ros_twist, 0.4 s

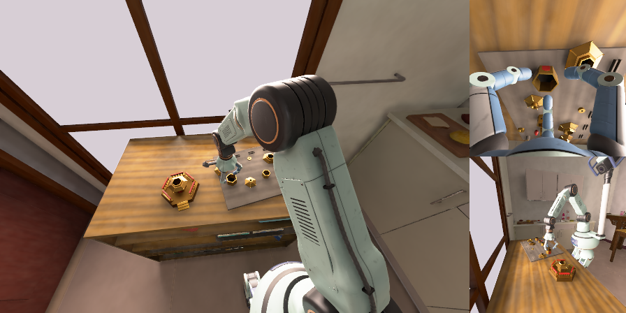R 472 194 69, 0 0 -100, 93 -36 0, 58, tips 0 -37 138, 32 18 139, -32 18 139. Base. Head -6 50. Camera 47 202 715, 64 -7 -77, -11 -99 0

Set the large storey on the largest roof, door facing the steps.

twist: {linear: {x: 0.002, y: -0.043, z: -0.023}, angular: {x: -0.01, y: 0.00, z: -0.11}}
gripper: {position: 0.058}
thumb: {thumb_x: 0.000, thumb_y: 0.000, thumb_z: 0.000}
index: {index_x: 0.000, index_y: 0.000, index_z: 0.000}
middle: {middle_x: 0.000, middle_y: 0.000, middle_z: 0.000}
cmd_vel: {linear: {x: 0.000, y: 0.000}, angular: {z: 0.000}}
head: {pan: 0.00, tilt: 0.00}
